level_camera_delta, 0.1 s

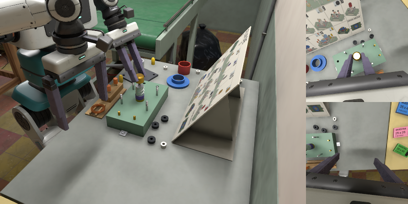R -166 390 477, 0 100 0, -54 0 -84, 128. L -42 430 705, 38 88 -29, -60 0 -80, 31. Base. Camera 577, 1 61 79, 100 -2 0

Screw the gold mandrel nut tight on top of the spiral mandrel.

R500500500 L499503500500500500490 B500500500
